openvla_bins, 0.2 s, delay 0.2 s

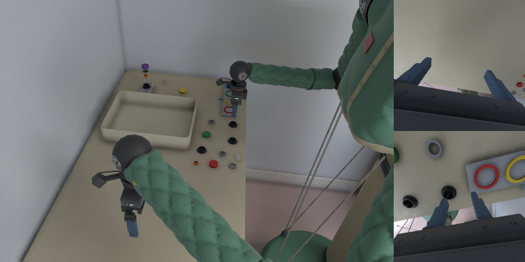R 173 -95 1556, -4 75 66, 12 -65 75, 47. L -146 208 862, -4 75 66, 12 -65 75, 110. Base. Camera 1803, 4 -75 -65

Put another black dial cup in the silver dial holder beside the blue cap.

128 134 131 128 128 128 109 128 128 128 128 128 128 255 128 128 128
